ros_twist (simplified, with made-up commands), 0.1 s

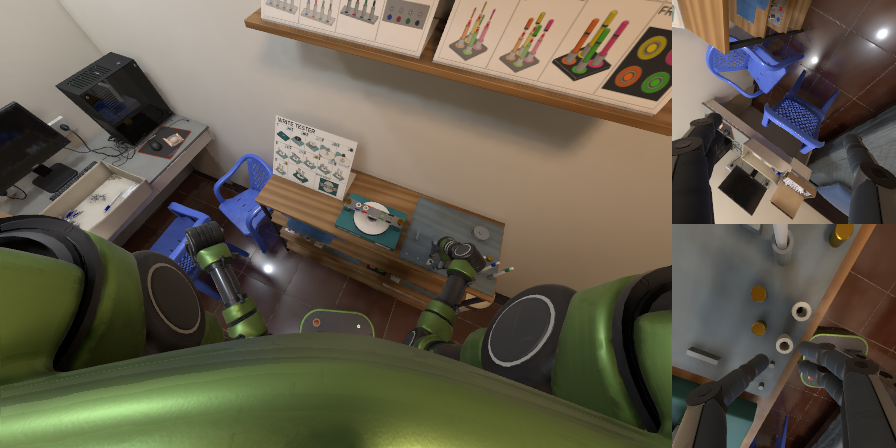R 413 -383 83, 0 0 -100, -99 -17 0, 32, tips 0 -25 145, 12 24 146, -12 24 146. L 327 461 224, 42 39 -82, -90 5 -44, 126, tips 0 75 145, 12 -74 147, -12 -74 147. Base. Camera 94 5 990, 44 4 -90, 8 -100 0

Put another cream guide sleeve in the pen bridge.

right_twist: {linear: {x: 0.005, y: 0.000, z: -0.048}, angular: {x: 0.00, y: 0.00, z: 0.00}}
right_gripper: {position: 0.032}
right_thumb: {thumb_x: 0.000, thumb_y: 0.000, thumb_z: 0.000}
right_index: {index_x: 0.000, index_y: 0.000, index_z: 0.000}
right_middle: {middle_x: 0.000, middle_y: 0.000, middle_z: 0.000}
left_twist: {linear: {x: 0.000, y: 0.000, z: 0.000}, angular: {x: 0.00, y: 0.00, z: 0.00}}
left_gripper: {position: 0.126}
left_thumb: {thumb_x: 0.000, thumb_y: 0.000, thumb_z: 0.000}
left_index: {index_x: 0.000, index_y: 0.000, index_z: 0.000}
left_middle: {middle_x: 0.000, middle_y: 0.000, middle_z: 0.000}
cmd_vel: {linear: {x: 0.000, y: 0.000}, angular: {z: 0.00}}
